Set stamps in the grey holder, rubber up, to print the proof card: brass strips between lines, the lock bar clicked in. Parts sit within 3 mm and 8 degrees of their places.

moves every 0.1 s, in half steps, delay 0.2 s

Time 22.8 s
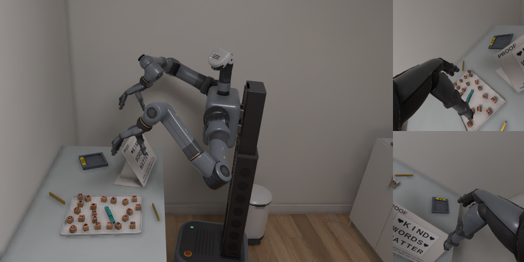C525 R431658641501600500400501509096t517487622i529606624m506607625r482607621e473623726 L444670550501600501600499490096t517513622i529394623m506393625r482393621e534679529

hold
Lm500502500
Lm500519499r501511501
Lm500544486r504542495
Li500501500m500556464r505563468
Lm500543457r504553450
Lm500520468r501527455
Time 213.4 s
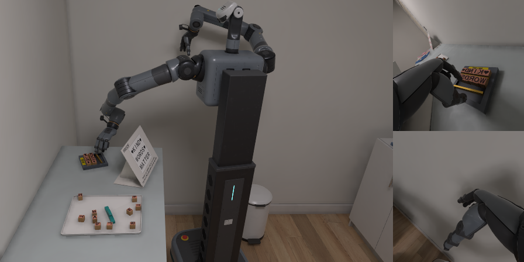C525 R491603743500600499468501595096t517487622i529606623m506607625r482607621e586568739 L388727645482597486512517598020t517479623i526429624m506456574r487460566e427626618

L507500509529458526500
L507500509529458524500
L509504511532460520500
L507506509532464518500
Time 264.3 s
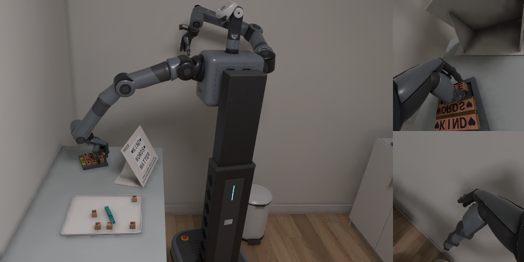C525 R492603743500600499468501595096t517487622i529606623m506607625r482607621e586568739 L389732637502600500426502433008t516470623i525438625m506455564r487458557e426621615

hold
L502502502
hold
L500500500
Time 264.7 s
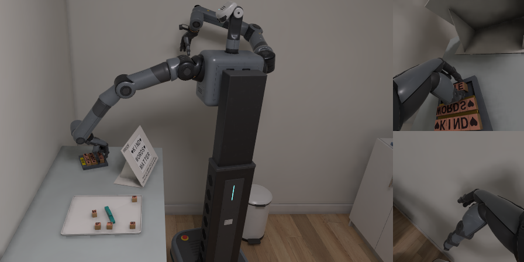C525 R492603743500600499468501595096t517487622i529606623m506607625r482607621e586568739 L389733638502600500426502433008t516471623i525438625m506455564r487458557e426622616

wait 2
Lt501495499i499505499
L500498500t499500500i500501500
L502498500t500501500i500499500
L504498502t500502500i500499500
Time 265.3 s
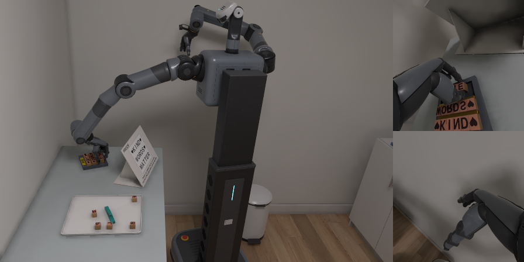C525 R492603743500600499468501595096t517487622i529606623m506607625r482607621e586568739 L389733638502600500426501433009t516471623i525437625m506455564r487458557e426622616

L504500502t500502500i500498500
Lt500503500i500497500
L502494500t500503500i500496500
L502486500t501502500i501496500m500501502r500501502
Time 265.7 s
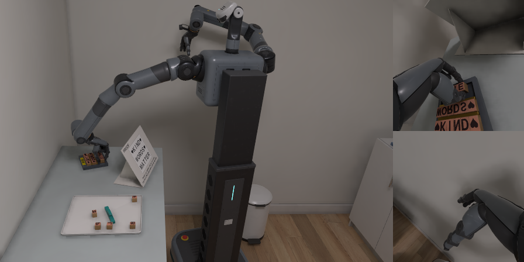C525 R491603743500600499468501595096t517487622i529606623m506607625r482607621e586568739 L390733638502600500426501433012t516474623i525435625m506455564r487458557e426621616

L500468500m500501505r500501505
L501450494500504500500t501501500m500500506r500502506
L505448472500514500500i500499500m500500506r500501506
L513456445502524498500m500500506r500500505
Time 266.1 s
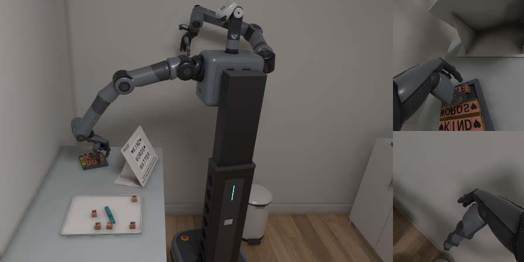C525 R491603743500600499468501595096t517487622i529606623m506607625r482607621e586568739 L390726638502600500425501433016t517476623i525431625m506456568r487459561e424613614

L519474412502538498500m500501505
L524488388500550500500r500500502
L525496374500556500500
L528498372500558500500
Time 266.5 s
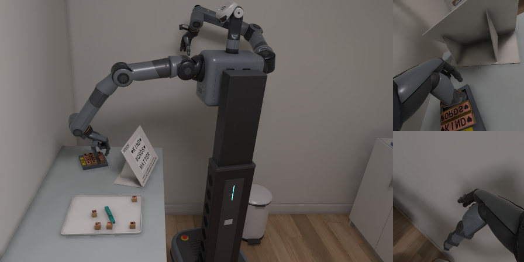C525 R492603743500600499468501595096t517487622i529606623m506607625r482607621e586568739 L393720621501600500410501456016t517476623i526431625m506456574r487459566e424606610

L528500370500560500500
L528498370500560500500
L528498370500558500500
L528498370500558500500
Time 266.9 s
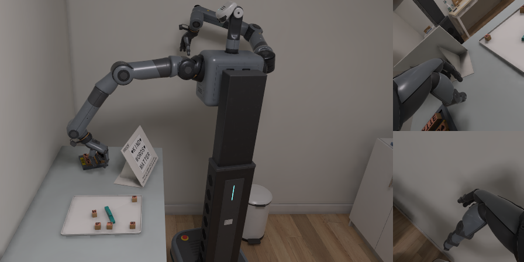C525 R491603743500600499468501595096t517487622i529606623m506607625r482607621e586568739 L399720593501600501400501498016t517476623i526431625m506457575r487460566e425603605

L526498372500560502500
L526498372500560502500
L528500372500558502500
L527502374500558502500
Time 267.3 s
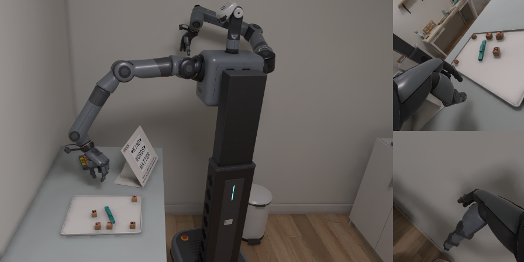C525 R491603743500600499468501595096t517487622i529606623m506607625r482607621e586568739 L406720562501600501411500546016t517476623i526431625m506457575r487460566e427600602

L527510376500556502500e510508481
L526518388498552500500
L518522418498538502500
L511520447500524502500
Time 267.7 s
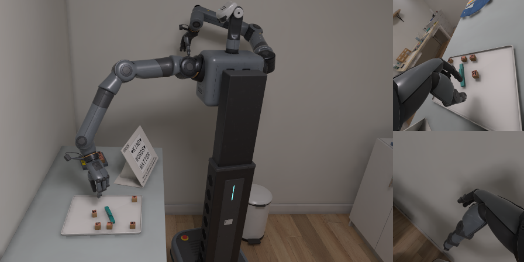C525 R492603743500600499468501595096t517487622i529606623m506607625r482607621e586568739 L411722539501600501433500574016t517476623i526431625m506457575r487460566e429601597

L503514476500512502500
L501506494
hold
hold
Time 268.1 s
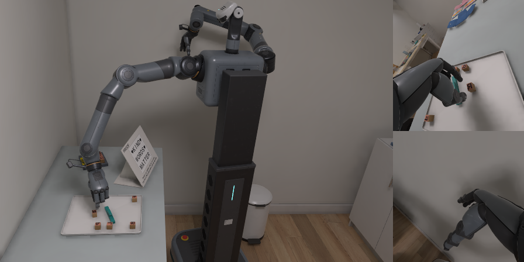C525 R491603743500600499468501595096t517487622i529606623m506607625r482607621e586568739 L412724532500600500442500581016t517476623i526431625m506457575r487460566e430604594

hold
hold
L499506496500502500500
L497512492500504500500
L496520487500506500500
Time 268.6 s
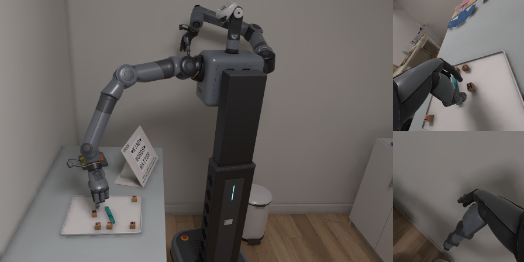C525 R492603743500600499468501595096t517487622i529606623m506607625r482607621e586568739 L412724532500600500442500581016t517476623i526431625m506457575r487460566e431605594

L494526483500506500500
L496530487500504500500
L499528494t500498501i500503500
L500520498t500496501i499506500
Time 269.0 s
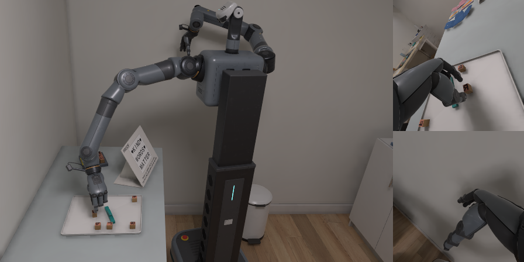C525 R492603743500600499468501595096t517487622i529606623m506607625r482607621e586568739 L411729529500600501445500584016t517476623i526431625m506457575r487460566e433612592

L500512500t500495500
Lt500494500i499506500
L500502500t500497499i500503499
Lt501494498i500506498m500500499r500500499
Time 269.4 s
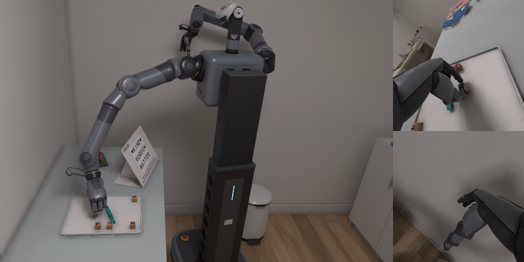C525 R491603743500600499468501595096t517487622i529606623m506607625r482607621e586568739 L411733529500600500446500584009t517472624i525436625m506457575r487460566e434615591

Lt501490497i499509496m500500497r500500497
Lt501489497i499510497
Lm500500497r500500497
L500498500t502490498m500500497r500500497
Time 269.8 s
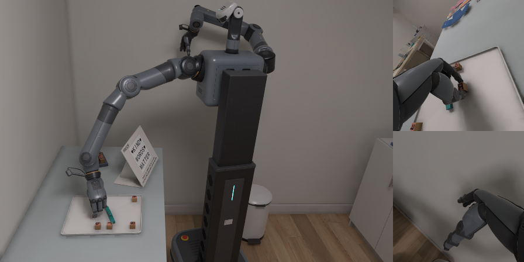C525 R491603743500600499468501595096t517487622i529606623m506607625r482607621e586568739 L411733529500600500446500584007t516471623i525438624m506456573r487460565e434615591

L500488500m500500497
L500474500m500500497r500500497
L500452504500502500500
L499440512500506500500t503491498m500500497r500499497
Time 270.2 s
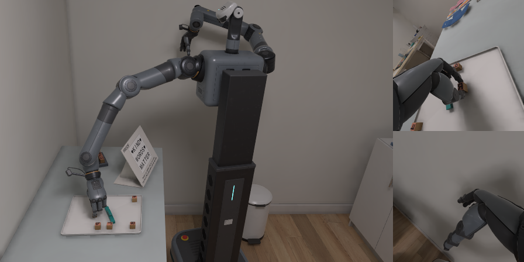C525 R491603743500600499468501595096t517487622i529606623m506607625r482607621e586568739 L411732529500600500446500584007t515470623i525438625m506456569r487460561e433612591

L493444539500516500500
L489460571500526500500
L483480605500540500500m500499498r500499498
L478494626500548498500
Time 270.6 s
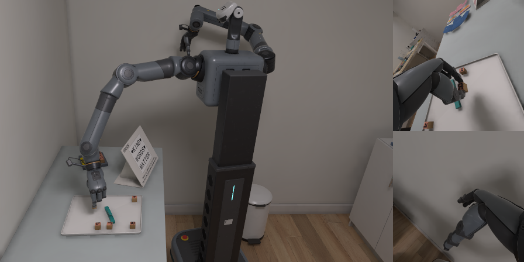C525 R492603743500600499468501595096t517487622i529606623m506607625r482607621e586568739 L410721534500600500453500588007t516470623i525438625m506456566r487459558e428597598

L475500636500552498500
L475502636500552498500
L476502634500552500500
L474500634500554500500
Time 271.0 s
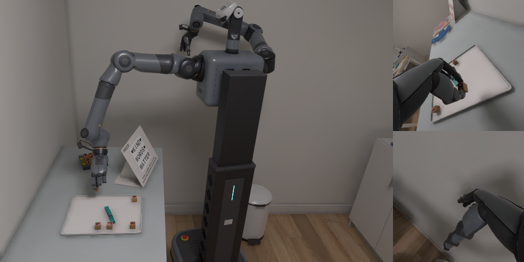C525 R491603744500600499468501595096t517487622i529606623m506607625r482607621e586568739 L405719562500600501487499599007t516470623i525438625m506455565r487458556e425588607

L473500636500554500500
L473500636500554502500
L475502638500554502500
L475504636500552500500
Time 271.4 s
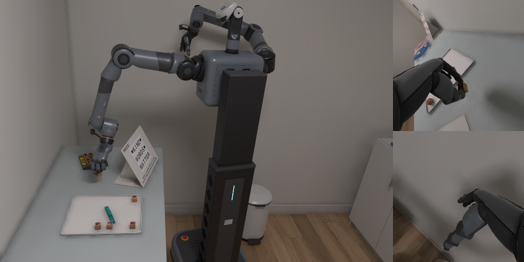C525 R492603743500600499468501595096t517487622i529606623m506607625r482607621e586568739 L400719591501600501526499597007t516470623i525438625m506455564r487458556e424586611

L476512632500550500500
L479520622500548500500e489532525
L485522591500536502500
L491522559500522502500
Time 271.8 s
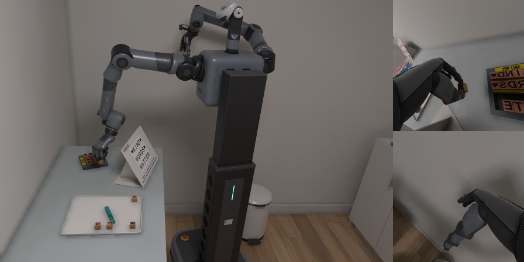C525 R492603743500600499468501595096t517487622i529606623m506607625r482607621e586568739 L395721619501600501560499580007t516470623i525438625m506455564r487458556e422591615

L497514526500510500500
hold
hold
hold
